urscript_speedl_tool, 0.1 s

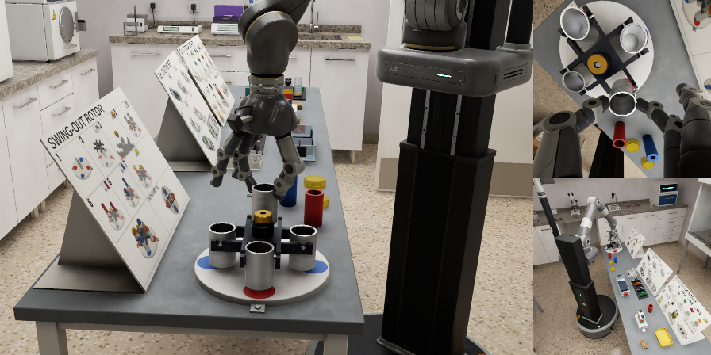R 5 379 1021, 0 100 0, -78 0 62, 40, tips 0 -32 175, 30 95 176, 0 31 177, -30 95 176. Base. Camera 519, 1 34 94, 100 -2 0

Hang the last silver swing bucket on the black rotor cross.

speedl(in_tool([0.000, -0.001, 0.080, 0.00, 0.00, 0.00]), a=5)
rq_move(213)
set_thumb([0.000, 0.000, 0.000])
set_index([0.000, 0.000, 0.000])
set_middle([0.000, 0.000, 0.000])
set_ring([0.000, 0.000, 0.000])
set_base([0.000, 0.000, 0.00])
